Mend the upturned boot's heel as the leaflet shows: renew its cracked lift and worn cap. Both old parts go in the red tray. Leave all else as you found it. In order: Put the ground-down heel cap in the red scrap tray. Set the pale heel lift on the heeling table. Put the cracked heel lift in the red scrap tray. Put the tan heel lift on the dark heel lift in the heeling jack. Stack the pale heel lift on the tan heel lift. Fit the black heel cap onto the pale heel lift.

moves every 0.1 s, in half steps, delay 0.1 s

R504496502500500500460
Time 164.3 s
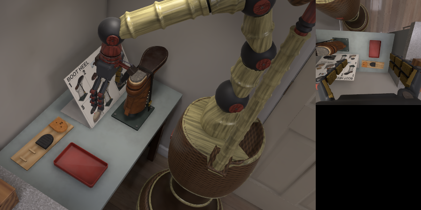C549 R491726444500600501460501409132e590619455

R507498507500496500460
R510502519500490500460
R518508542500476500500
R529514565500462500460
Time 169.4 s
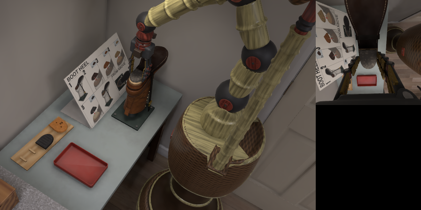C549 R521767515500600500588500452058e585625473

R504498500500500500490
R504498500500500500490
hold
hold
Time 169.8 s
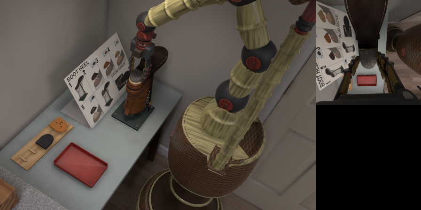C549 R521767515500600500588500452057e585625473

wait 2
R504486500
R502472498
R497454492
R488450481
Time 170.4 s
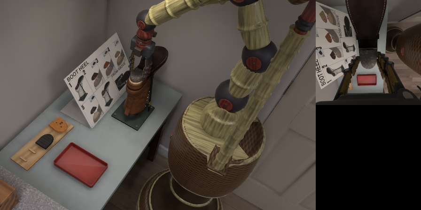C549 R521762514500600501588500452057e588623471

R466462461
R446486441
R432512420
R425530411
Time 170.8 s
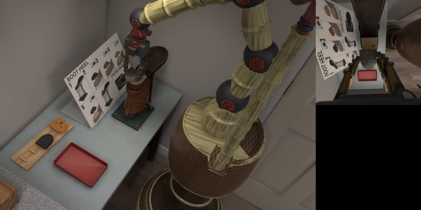C549 R510759503501600501588500452057e585623468

R427548411
R431564416
R436576422
R438584428
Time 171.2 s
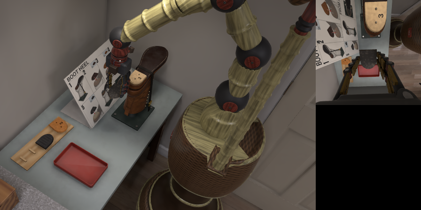C549 R495772485501600501588499452057e569629467

R441586430
R441586430
R440586428
R438586428
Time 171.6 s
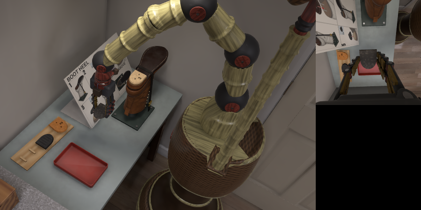C549 R482790470501600501588499452057e550640463

R438586428
R439586430
R439586430
R441584432
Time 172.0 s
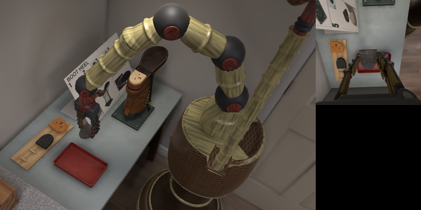C549 R468809455501600501588499452057e533655456

R450576439498500502500
R461568452
R475554470
R488544485
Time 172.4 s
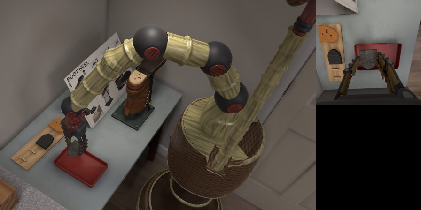C549 R460824444501600501588499452057e522669449

R496528496
R502518502
R500504502
hold
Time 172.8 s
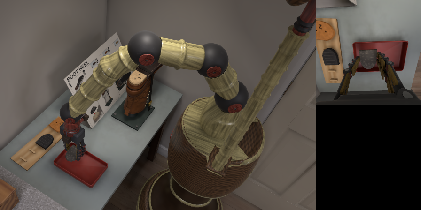C549 R459829443500600500588500452057e520672449

hold
hold
R504506498
R504518496
R504534496
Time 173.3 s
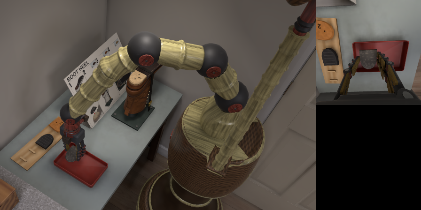C549 R459831443501600500588500452057e520674448

R502542496498498502500
R504540498
R502530502
R502518502
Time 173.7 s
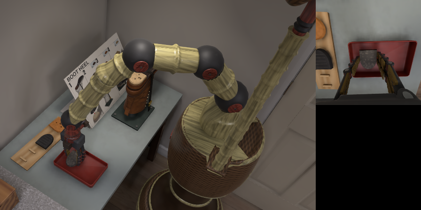C549 R459839442500600500588500453057e517680448

R504512502
hold
hold
R504502500500500500510
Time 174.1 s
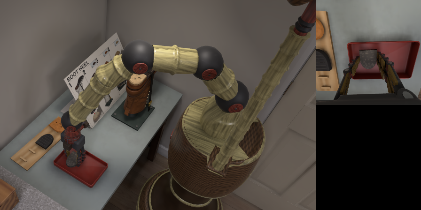C549 R459840442500600500588500453057e516681448

R504500500500500500512
R504498500
hold
hold
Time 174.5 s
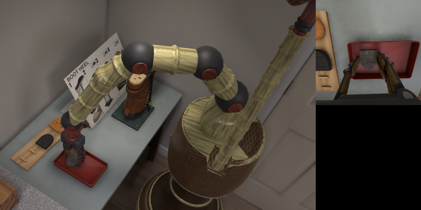C549 R459840442500600500588500453060e516681448

hold
hold
hold
R502496502
hold
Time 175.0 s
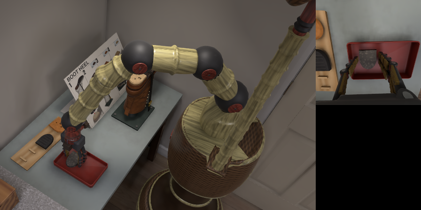C549 R459840442500600500588500453069e516681448

hold
R502484502
R502468502500500500510
R507440505
R513422513
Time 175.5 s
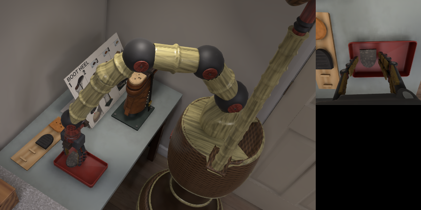C549 R460835442500600500588500453070e519676448

R529406533
R548402554500502500500
R559398568
R564400572
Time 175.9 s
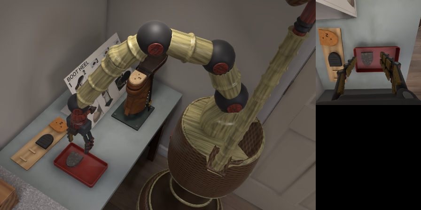C549 R467815452499600500588501452080e530659455

R564400572
R563402570
R564400572
R566400572
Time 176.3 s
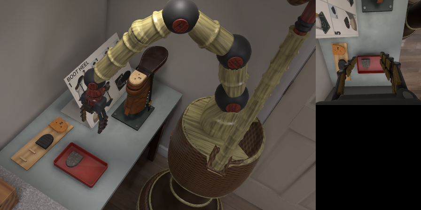C549 R480795467499600500588501452080e548643462

R564398572500502498500
R562400572
R562400572
R564402572
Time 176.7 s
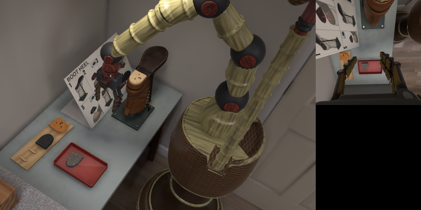C549 R493774482499600499587501451080e568630467

R566406576
R571416581
R575432589502502498500
R580452594
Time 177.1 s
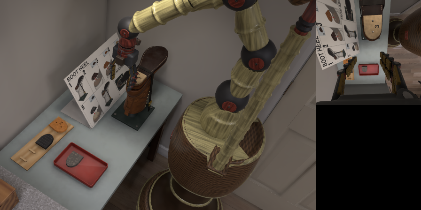C549 R507757498499600499587501451080e586623467

R575478587
R564498574
R543520550
R523532528
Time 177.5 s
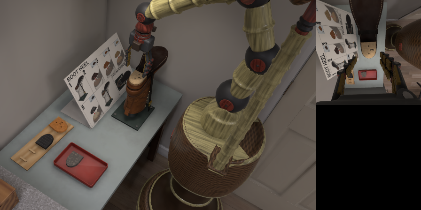C549 R520756514499600499587500451079e591622469

R509530509
R502516502
R504506500
hold
